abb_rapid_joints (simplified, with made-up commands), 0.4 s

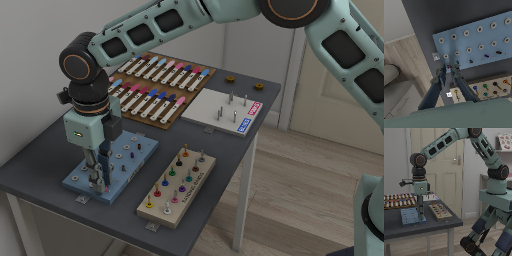R joints -3 40 -1 81 1 58 11, 605 23 47, 0 0 -100, -16 -99 0, 14. Torso joints 236. Base. Camera 272 603 686, 19 -77 -61, -96 -26 2
MoveAbsJ [-3.3,40.4,-1.5,81.5,1.1,57.9,11.0], v10, fine, tool0;
g_MoveTo 14.3;
Set_torso [236.3];
Set_base [0.0,0.0,0.0];

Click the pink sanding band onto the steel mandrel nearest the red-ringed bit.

MoveAbsJ [-3.3,40.8,-1.5,81.8,1.1,57.1,11.0], v20, fine, tool0;
